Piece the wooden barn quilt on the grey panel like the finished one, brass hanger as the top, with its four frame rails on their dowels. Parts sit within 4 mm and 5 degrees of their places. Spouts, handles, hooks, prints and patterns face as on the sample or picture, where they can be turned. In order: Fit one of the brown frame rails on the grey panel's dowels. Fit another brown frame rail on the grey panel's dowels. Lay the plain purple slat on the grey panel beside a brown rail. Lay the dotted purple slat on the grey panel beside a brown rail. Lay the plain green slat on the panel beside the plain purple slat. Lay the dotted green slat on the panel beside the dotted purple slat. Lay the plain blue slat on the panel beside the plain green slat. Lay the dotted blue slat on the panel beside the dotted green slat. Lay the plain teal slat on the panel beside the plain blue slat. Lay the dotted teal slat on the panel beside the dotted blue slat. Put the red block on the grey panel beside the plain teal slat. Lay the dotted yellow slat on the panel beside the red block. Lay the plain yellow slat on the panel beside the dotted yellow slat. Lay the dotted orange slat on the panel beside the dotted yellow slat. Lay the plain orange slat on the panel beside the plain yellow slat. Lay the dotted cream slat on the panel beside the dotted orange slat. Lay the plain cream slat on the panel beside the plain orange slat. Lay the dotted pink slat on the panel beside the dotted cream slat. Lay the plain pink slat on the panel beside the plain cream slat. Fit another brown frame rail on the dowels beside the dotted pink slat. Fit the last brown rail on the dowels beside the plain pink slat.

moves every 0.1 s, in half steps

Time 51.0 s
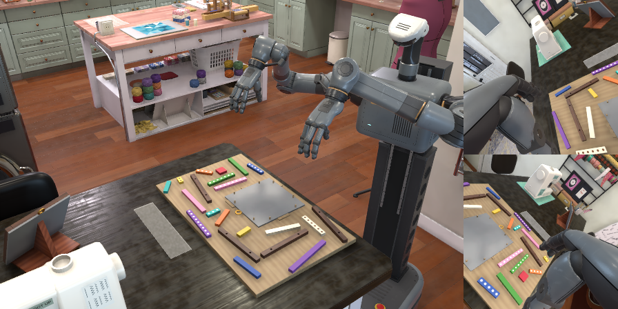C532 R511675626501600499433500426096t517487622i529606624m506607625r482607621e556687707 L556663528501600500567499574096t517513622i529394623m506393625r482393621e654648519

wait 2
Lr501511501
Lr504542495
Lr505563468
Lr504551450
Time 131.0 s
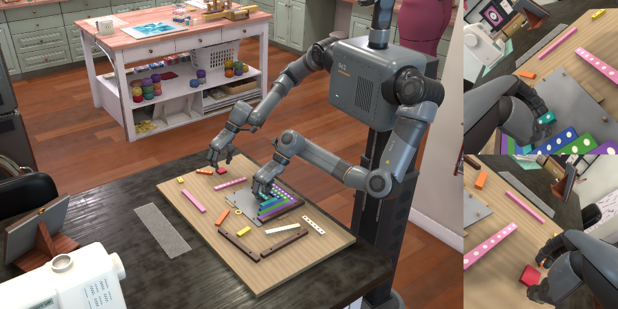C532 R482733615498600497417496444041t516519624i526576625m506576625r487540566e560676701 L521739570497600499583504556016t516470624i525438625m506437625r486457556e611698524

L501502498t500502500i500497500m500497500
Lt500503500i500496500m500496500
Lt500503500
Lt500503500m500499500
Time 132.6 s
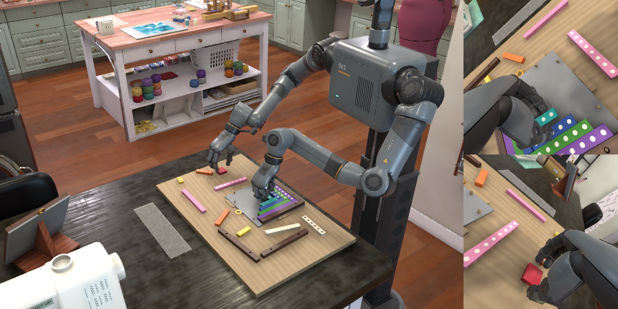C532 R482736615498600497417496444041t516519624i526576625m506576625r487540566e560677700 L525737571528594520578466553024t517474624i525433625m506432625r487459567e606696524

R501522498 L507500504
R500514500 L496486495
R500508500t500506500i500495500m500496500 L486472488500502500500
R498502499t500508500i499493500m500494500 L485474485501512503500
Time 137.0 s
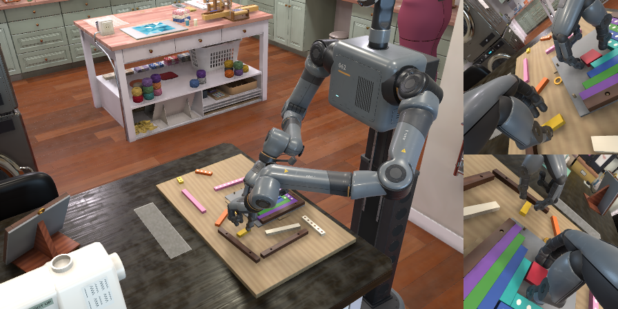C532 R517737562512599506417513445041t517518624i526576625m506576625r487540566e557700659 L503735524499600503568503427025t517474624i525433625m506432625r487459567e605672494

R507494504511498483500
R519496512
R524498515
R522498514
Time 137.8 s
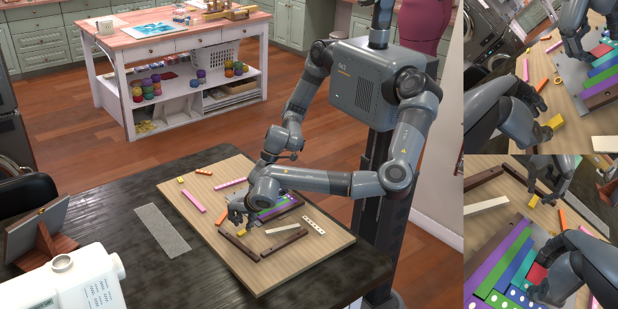C532 R522735564519598511419522445041t517518624i526575625m506576625r487540566e557700659 L503735524499600503568503427025t517474624i525433625m506432625r487459567e605673494

R471472499499502502500t500505500i499494500m500494500
R460482513498502504500t500505500i499493500m500494500
R438490529496504507500t500505500m500495500e479486523
R419494539496504507500t500504500
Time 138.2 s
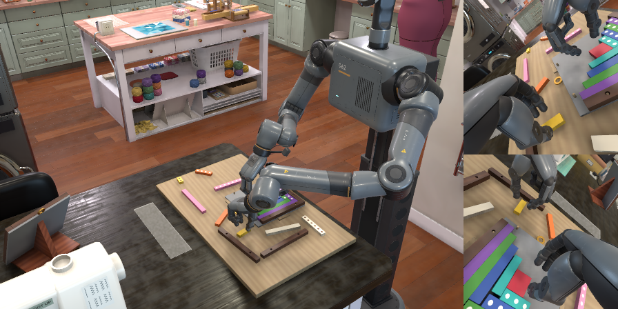C532 R515730565517598510418520446030t517523624i525569625m506570625r487540566e554699660 L503735524499600503568504427025t517474624i525433625m506432625r487459567e605672494

R410498544496504507500t500503499i500497499m500497499
R408500543496506507500t500501500i500499500m500499500
R409500541496506507500t500501500
R411498542495504509500i500501500
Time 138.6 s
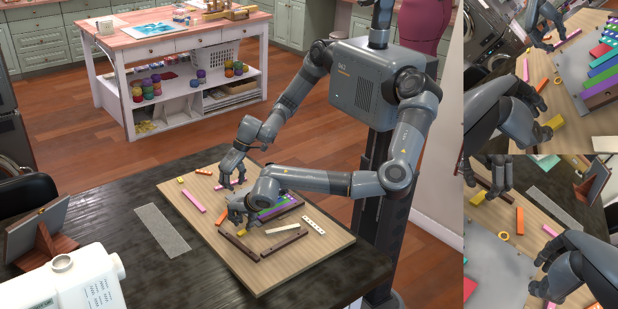C532 R495730574512599507415514449024t517526623i525566625m506567625r487540566e549695665 L503735524499600503568503427025t517474624i525433625m506432625r487459567e605673494

R411498542495504509500
R409500541496506507500
R408500543496506507500
R409500541495506509500
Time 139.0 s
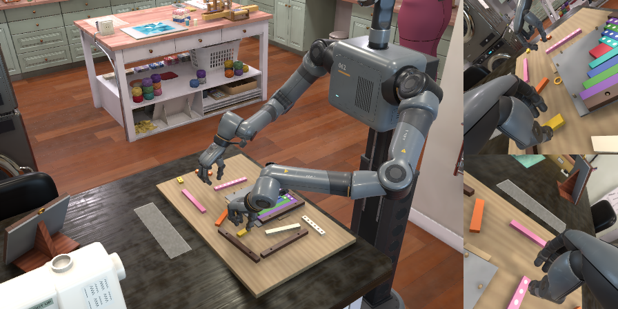C532 R473730584507600503413507452024t517526624i525567625m506567625r487540566e545692668 L503735524499600503568503427025t517474624i525433625m506432625r487459567e605672494

R411500542495504509500
R411500542495504509500
R411504542495506506500
R412508540496506507500
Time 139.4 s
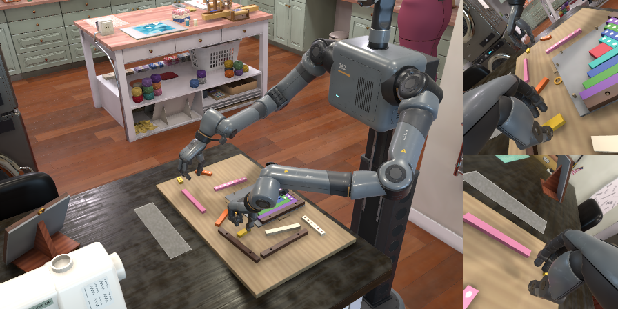C532 R453730593501600499411501455024t517526624i525567625m506567625r487540566e540688668 L503735524498600503568503427025t517474624i525433625m506432625r487459567e605673494

R432514532496504507500
R453516521496504507500
R477510510
hold
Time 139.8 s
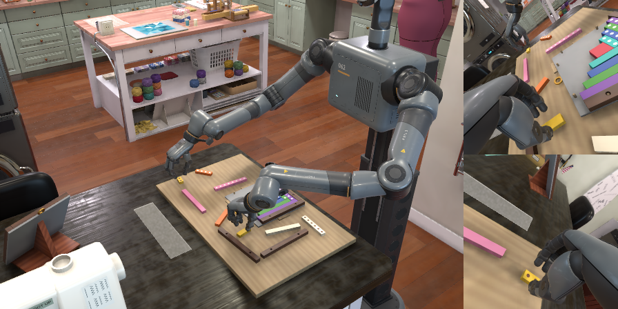C532 R441733598498600497409496458024t517526624i525567625m506567625r487540566e537686666 L502735524499600503568503427025t517474624i525433625m506432625r487459567e605672494

hold
hold
hold
hold
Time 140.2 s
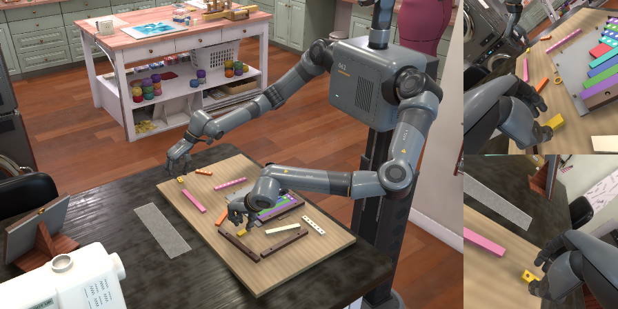C532 R441733598497600497409496458024t517526624i525567625m506567625r487540566e537686666 L503735524499600503568503427025t517474624i525433625m506432625r487459567e605672494

R501514498
R502526496502498501500
R501526498
R500520500t500503500i500497500m500496500
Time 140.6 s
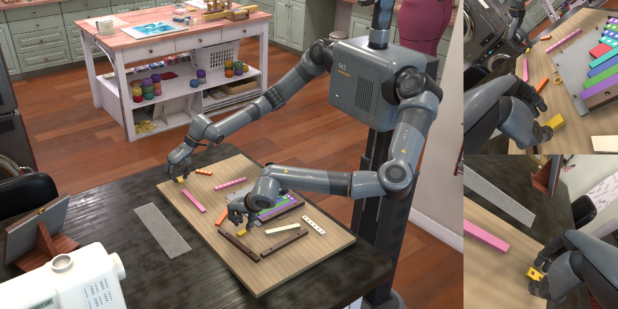C532 R441737598497600498410496457024t517526624i525567625m506567625r487540566e537687665 L503735524499600503568503427025t517474624i525433625m506432625r487459567e605672494

R500514500t500505500i500495500m500494500
R500508500i500495500m500494500
Rt500504500i500495500m500494499
Rt500505500i500495500
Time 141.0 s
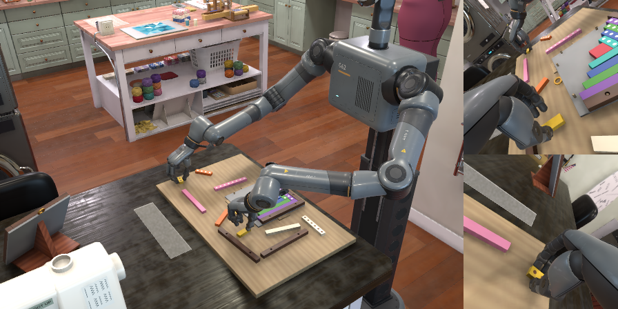C532 R441738598497600498410496457014t517530624i525562625m506560625r487540566e537687664 L503735524498600503568503427025t517474624i525433625m506432625r487459567e605672494

Rt500503499i500499499m500498499
R500500500t500507498i500498499m500497499r500500498
R500486500t501511496i500496498m500495497r500500497
R503472499t501510497m500495498
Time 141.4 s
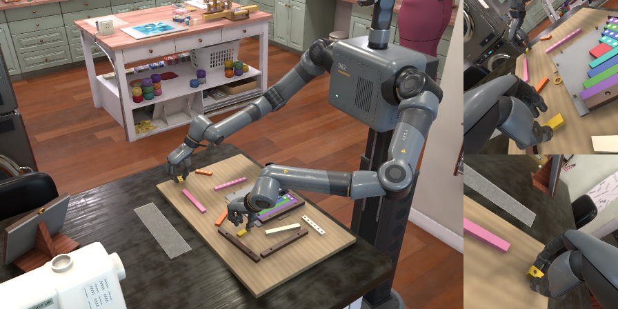C532 R441737598497600498410496457013t517532623i525561624m506560624r487540564e537687664 L503735524499600503568503427025t517474624i525433625m506432625r487459567e605673494

R518466491t501510497i500494498m500494497r500500497
R539472482500498500500m500494498r500500497e509502518
R563482465500496500500
R583490453500494500500r500500497
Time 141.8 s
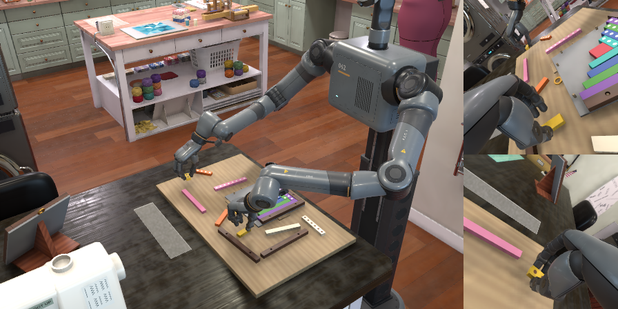C532 R452732592497600498411496455012t517532623i525561624m506560625r487540561e540688668 L503735524499600503568503427025t517474624i525433625m506432625r487459567e605673494

R593496447500494500500
R592498448500494500500
R595502448501494498500r500501498
R594502449501494498500
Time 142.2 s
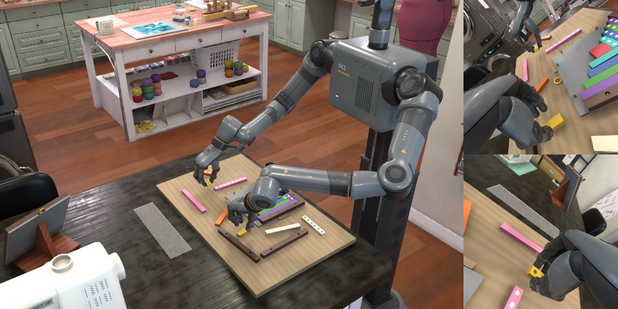C532 R472732581497600498413496451012t517531623i525561624m506560625r487541558e548694668 L503735524499600503568503427025t517474624i525433625m506432625r487459567e605673494

R593500447500494500500
R593500447498494499500r500501499
R594500449e527516487
R592500448500494500500
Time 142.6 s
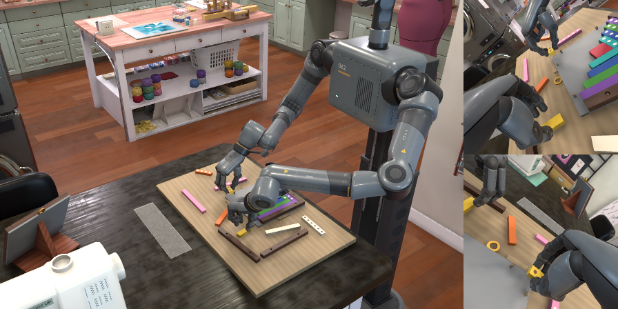C532 R492732570497600497415496448012t517531623i525561624m506560625r487542557e555698665 L503735524499600503568503427025t517474624i525433625m506432625r487459567e605673494

R593504447501494498500
R588506451501494498500
R572506461500494500500
R550506472
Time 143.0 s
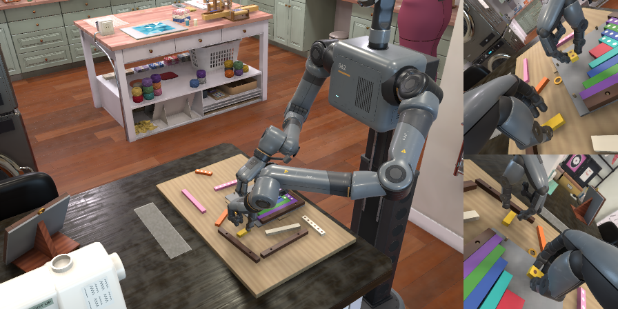C532 R510733560497600498417496444012t517531623i525561624m506560625r487542557e561701660 L503735524499600503568503427025t517474624i525433625m506432625r487459567e605673494

R525504486
hold
hold
hold
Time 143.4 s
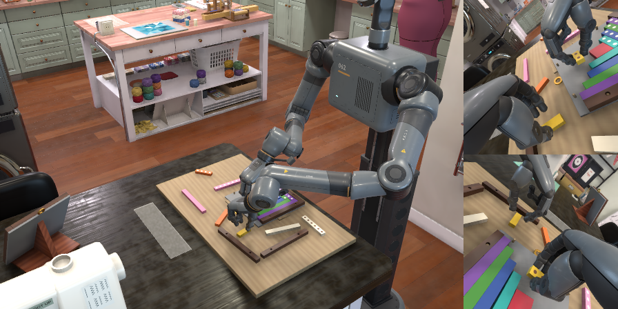C532 R511733559497600498417496444012t517531623i525561624m506560625r487542557e562702659 L503735524499600503568503427025t517474624i525433625m506432625r487459567e605673494

R498508499501492498500
R498516499503488499500t500508498i500496499m500496498r500501500
R498518499503492499500t500503500i500499500m500499500
R500516500t500499500i500501500m500501500r500499500
